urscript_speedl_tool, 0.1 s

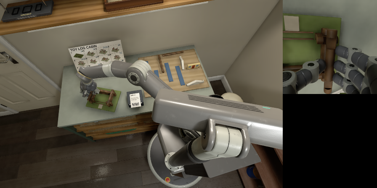R -470 1029 546, -24 97 5, -95 -24 21, 14, tips 0 -19 175, 30 18 177, 0 17 178, -30 17 178. Base. Camera 1137, -7 89 45, 100 7 0

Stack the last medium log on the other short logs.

speedl(in_tool([-0.003, -0.014, 0.050, -0.01, -0.04, -0.01]), a=5)
rq_move(255)
set_thumb([0.000, 0.000, 0.000])
set_index([0.000, 0.000, 0.000])
set_middle([0.000, 0.000, 0.000])
set_ring([0.000, 0.000, 0.000])
set_base([0.000, 0.000, 0.00])
